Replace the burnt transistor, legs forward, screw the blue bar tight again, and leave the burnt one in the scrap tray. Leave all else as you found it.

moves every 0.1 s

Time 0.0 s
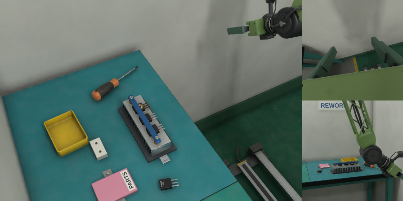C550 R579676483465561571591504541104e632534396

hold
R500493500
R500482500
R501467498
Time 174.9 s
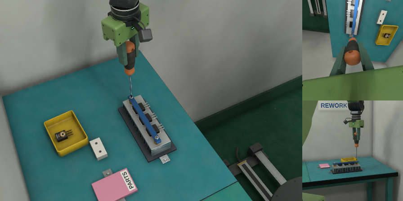C550 R484643403500600500429500429031e569505382

R499503499500541499500
R500503499499542500500
R500503499499542500500
R499503499500541500500
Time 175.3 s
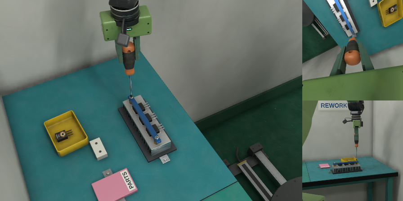C550 R484643403500600500401500483031e569505381

R499503499500541499500
R499503500499541500500
R499503500499542500500
R499503500500542500500
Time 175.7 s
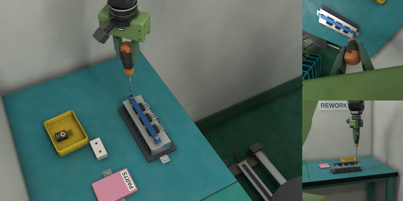C550 R483643403500600500410500543031e569505382

R499504499500541500500
R499504500500541500500
R499504500500541500500
R500504500500541500500
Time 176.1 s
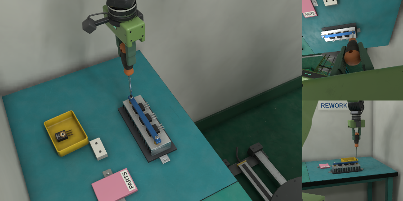C550 R483643403500600500450500587031e568505381

R500504501500542500500
R499504501499537500500
R500504500500521500500
R500504500500507500500
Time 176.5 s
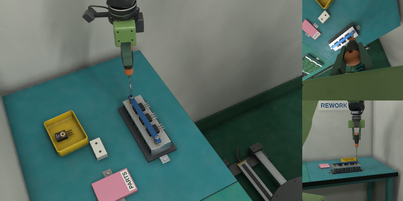C550 R483643403500600500489500599031e568506382

hold
hold
R500499499500495500500
R500495499500488500500
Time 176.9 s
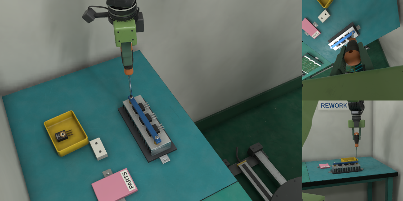C550 R483643403500600500484500599031e568505382

R500494499500476500500
R500497499500466500500
R500500499500462500500
R501500500500460500500
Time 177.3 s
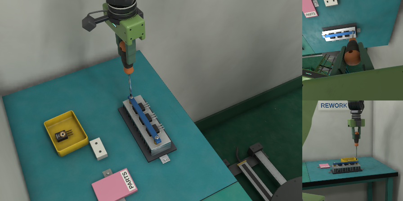C550 R483642403500600500438500578031e569505381

R501499500500460500500
R501500499500460500500
R501500499500460500500
R501500500500460500500
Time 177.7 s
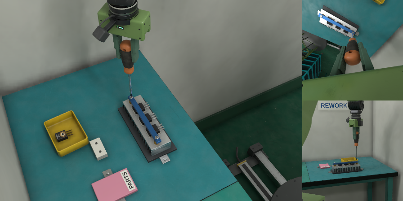C550 R483642403500600500404500528031e569505381

R501500500500460500500
R501500500500459500500
R501500500500459500500
R501500501500460500500
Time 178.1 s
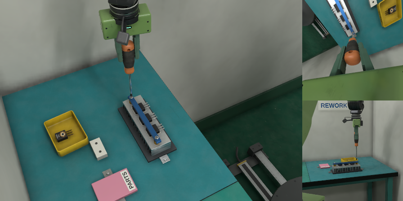C550 R484642403500600500405500467031e570504381

R501500501500460500500
R501499500500460500500
R500499500500460500500
R500500501500460500500
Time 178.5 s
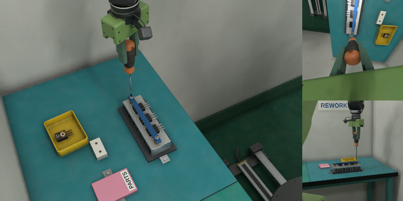C550 R484642403500600500441500419031e570504381

R500500501500460500500
R501500501500460500500
R501500501500460500500
R500500501500459500500
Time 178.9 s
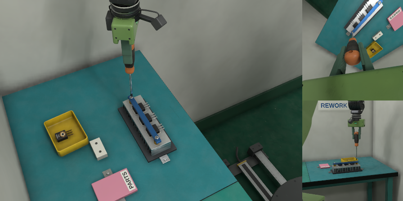C550 R484642403500600500498500400031e570504382

R499500501500459500500
R499500501501460500500
R500500501501460500500
R500499501500460500500
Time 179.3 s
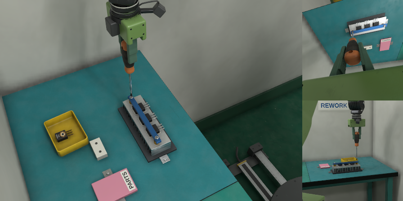C550 R484642404500600500556500417031e570504382

R499499501500460500500
R499500500500460500500
R499500500500460500500
R499500501500460500500
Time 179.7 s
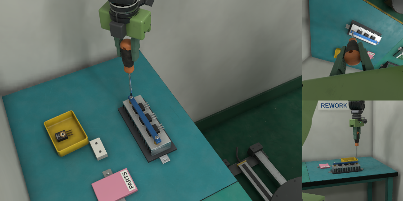C550 R483642404500600500593500464031e570505382

R499500500500459500500
R499500500500459500500
R500502500500468500500
R500506500500484500500
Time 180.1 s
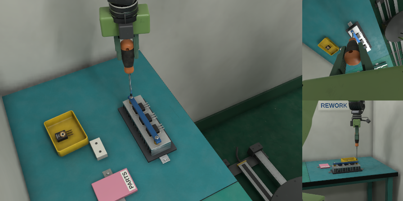C550 R483642404500600500599500515031e569505382

R500507500
hold
R500503500500500500500
hold
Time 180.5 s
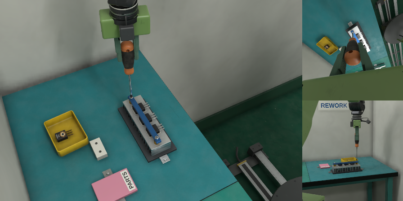C550 R483643404500600500598500517031e569505382

hold
R500503500500516500500
R501503500500532500500
R501503500500537500500
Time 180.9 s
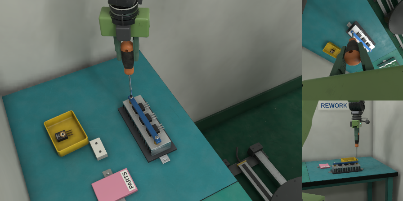C550 R483643404500600500599500488031e569505382

R501503500500538500500
R501503500500538500500
R501503500500538500500
R500503500500538499500
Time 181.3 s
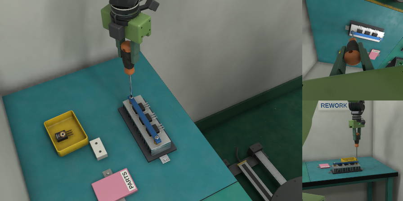C550 R484643404499600500578500437031e569505382

R500503500500538499500
R501503499500539500500
R501503499500537500500
R501503499500528500500
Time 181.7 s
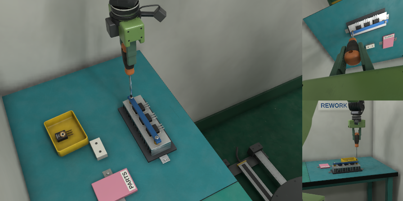C550 R484643404500600500536500407031e569505382

R500503500500519500500
R500503500500515500500
R500503500500514499500
R501503500500514500500
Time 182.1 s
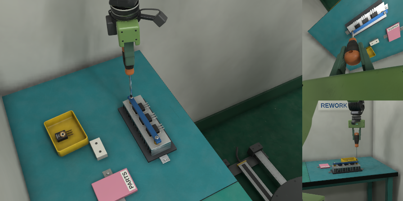C550 R484643403499600500516500401031e569505382

R501503500500514500500
R500503500500514499500
R500503500500514499500
R500503500500514500500
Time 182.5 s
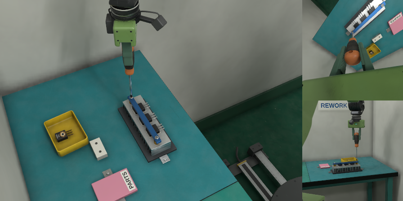C550 R484643403499600500497500400031e569505382

R501503500500514500500
R500503499500515499500
R500503499500515499500
R500503500500514500500
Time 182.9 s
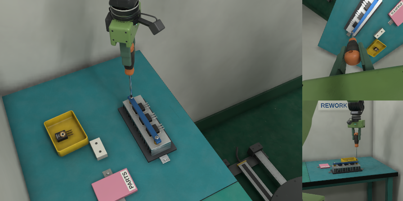C550 R484643403500600501478500402031e569505382

R501503500500514500500
R500503500500515500500
R500500500500498500500
R500500500500493500500
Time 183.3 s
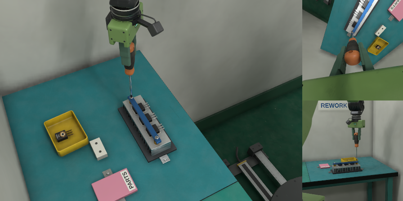C550 R484643403499600500473500404031e569505382

R500500500
hold
hold
R500502500
R500503500500501499500
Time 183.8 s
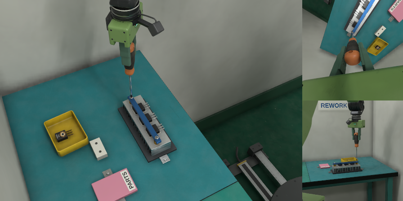C550 R484643403499600500473500404031e569505382

R500504500499508499500
R500504499499515500500
R500504499500518500500
R500504499500519499500
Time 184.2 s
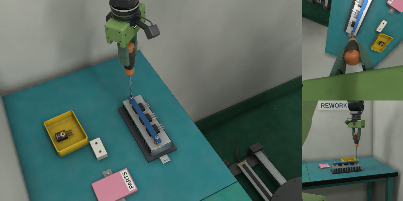C550 R484643403500600501454501411031e569505382

R500504500499520500500
R500504500499519500500
R500504499500513500500
hold
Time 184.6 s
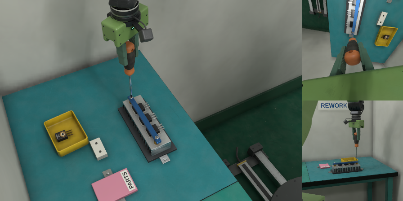C550 R484643403499600501438500422031e569505382

hold
hold
R500504500499510499500
R500504500499517500500
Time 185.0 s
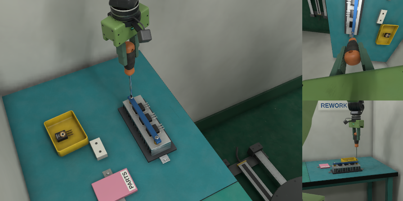C550 R484643403500600500431500427031e569505382

R500504499500520500500
R500504499500521500500
R499504499499521499500
R499504500499519500500
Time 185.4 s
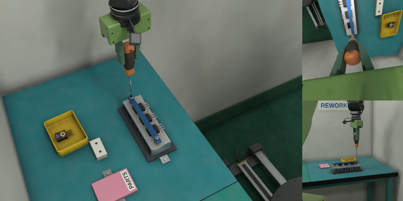C550 R484643403500600500414500448031e569505381

R500504500500513500500
hold
hold
R500504500500510500500
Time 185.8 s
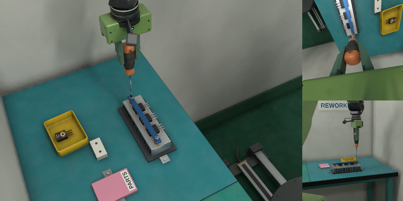C550 R484643403500600500411500455031e569505381

R499504500500518500500
R499504500500521500500
R499504499500521500500
R500504499500521500500
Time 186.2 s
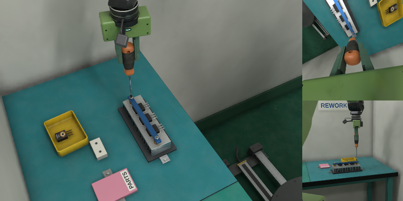C550 R483643403500600501402500480031e569505381

R500504500500520500500
R500504500499514500500
hold
hold
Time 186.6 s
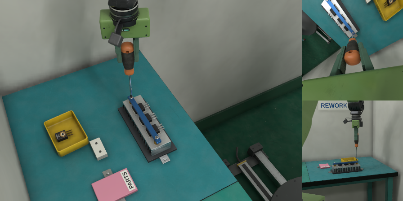C550 R483643403500600500400500493031e569505382

R500504500500510500500
R500504500500515500500
R499504500500517500500
R499504500500517500500
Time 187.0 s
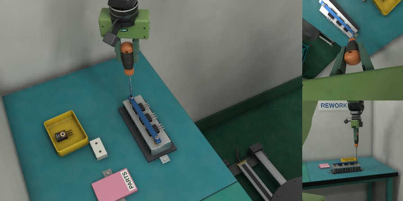C550 R483643403500600500400500510031e569505381

R500504500500512500500
hold
hold
hold
R500502500500498500500
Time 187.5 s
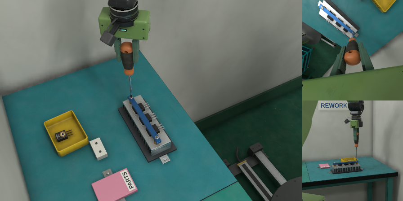C550 R483643403499600500401499515031e569505381

R500499500500491500500
R500497500500485500500
R501494499500483500500
R501489498500483500500
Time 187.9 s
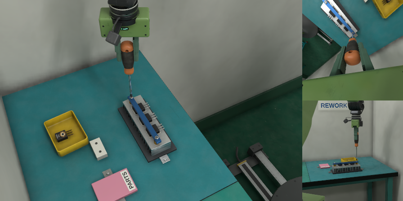C550 R483642403500600500400500496031e570505381

R502486497500482500500
R504491494500477500500
R505497492500471500500
R505500491500469499500
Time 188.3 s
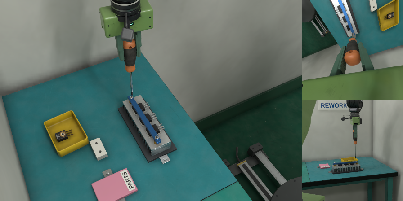C550 R485638400499600500408499462031e573502380

R505500491500468499500
R505500491500468500500
R505500491500468500500
R506499491500468500500
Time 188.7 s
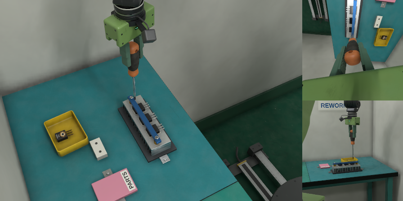C550 R487638396500600500436500423031e574501377

R505500491500468500500
R505499492500468500500
R504500491500468500500
R505500491500468500500
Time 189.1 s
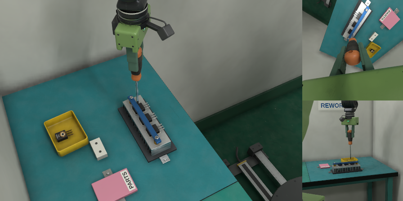C550 R489638392500600500480500402031e576500375

R505500491500468500500
R505500492500469500500
R505500492500469499500
R504500491500468499500
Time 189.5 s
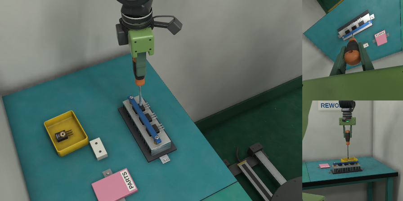C550 R492638389500600500528500404031e577499373

R504500491499468500500
R505499491499468500500
R505499491500468500500
R504500491500468500500
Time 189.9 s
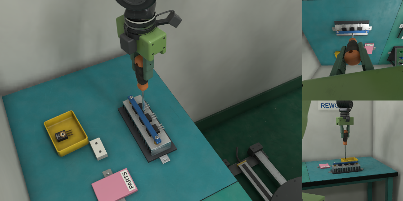C550 R493638385500600500570500429031e578498371

R504500491500468500500
R504500491500468500500
R504499491500468500500
R504499491500468500500
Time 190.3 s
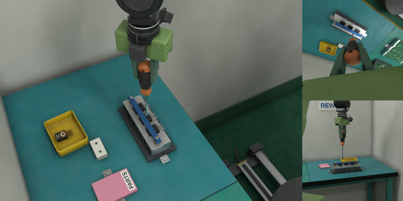C550 R495638381500600500595500470031e580497369

R504500490500468500500
R504501490499468500500
R505500491499468500500
R504499491500468500500
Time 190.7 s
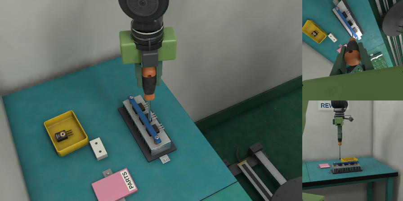C550 R497638377500600500598500518031e581496367

R504499490500468500500
R504500490500468500500
R505500491500468501500
R505500490500469500500
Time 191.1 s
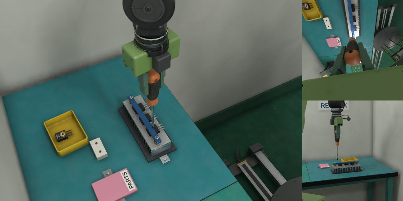C550 R499638372500600500578500563031e583496365

R504500490500469500500
R503500491500471500500
R503501493500475500500
R502506496500485500500
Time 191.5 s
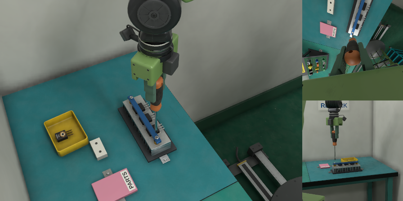C550 R501638369500600500545500589031e584495363

R501510498500494500500
R501507499
hold
R500500500
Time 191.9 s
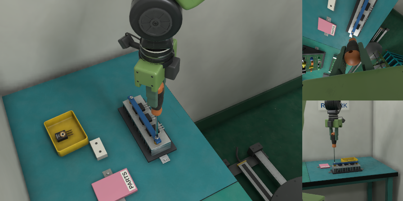C550 R501641368500600500540500592031e582496363

hold
hold
R500502500
R500505500
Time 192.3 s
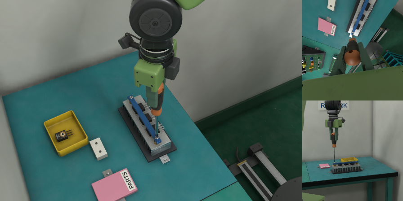C550 R501642368500600500540500592031e582496363

R500506500
R500505500
R500505500499499500500
hold
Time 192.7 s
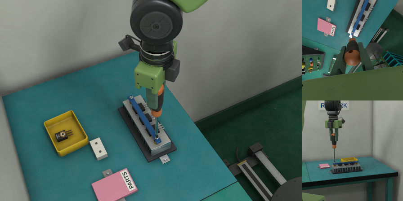C550 R501643368500600501539500592031e581496363

hold
hold
R500505500500517500500
R500505500499533500500
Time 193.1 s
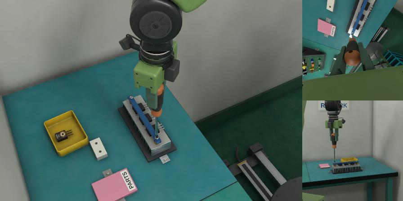C550 R501643368500600501548500588031e581496363

R500505500499538500500
R500505500499539500500
R500505500500540500500
R501505500499539500500
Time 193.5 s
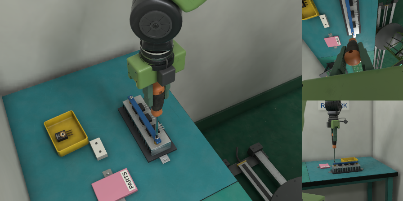C550 R501643368500600501588499547031e581496363

R501505500499539500500
R501504500499539500500
R500504499500539500500
R500504499500540500500
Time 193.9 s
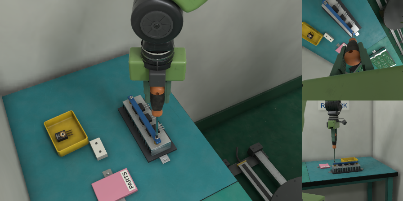C550 R502643368500600501600500491031e581496363

R500504500499540500500
R501504500499540501500
R501504499500540501500
R500504499500538500500
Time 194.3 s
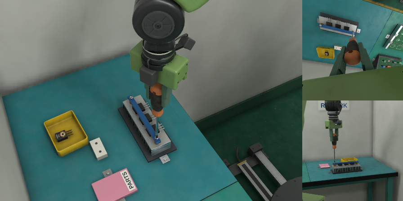C550 R502643368500600501578500437031e581496363

R500504500499529500500
R500504500499520500500
R500503499500515500500
R500503499500514500500
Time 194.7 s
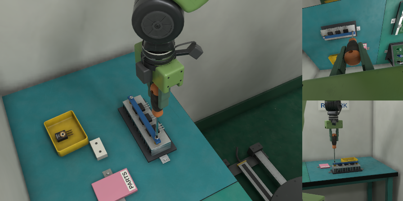C550 R502643368500600500553500415031e581496363

R500503500500514500500
R500503500500515500500
R500503500500524500500
R500503499500535500500
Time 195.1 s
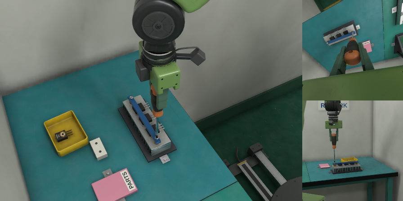C550 R502643368500600500529500404031e581496363

R500503499500539500500
R500503499500540500500
R500503499500540500500
R500503499500538500500
